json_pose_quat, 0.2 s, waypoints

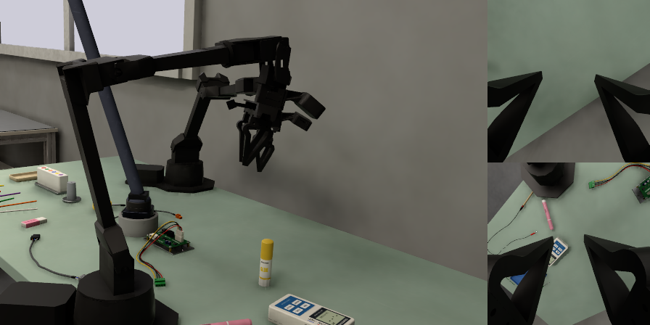R 267 -348 283, -19 -10 -98, -15 99 -7, 38. L 305 29 189, -4 4 -100, 0 100 4, 66. Camera 263 -1282 483, 0 98 -22, 100 1 6
{"right": {"position": [0.267, -0.348, 0.283], "rotation": [0.101, 0.071, -0.991, 0.043], "gripper": 0.038}, "left": {"position": [0.305, 0.029, 0.189], "rotation": [0.021, -0.001, -1.000, -0.019], "gripper": 0.066}}

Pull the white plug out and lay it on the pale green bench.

{"right": {"position": [0.249, -0.308, 0.268], "rotation": [0.137, 0.111, -0.982, 0.061]}, "left": {"position": [0.313, 0.049, 0.198]}}
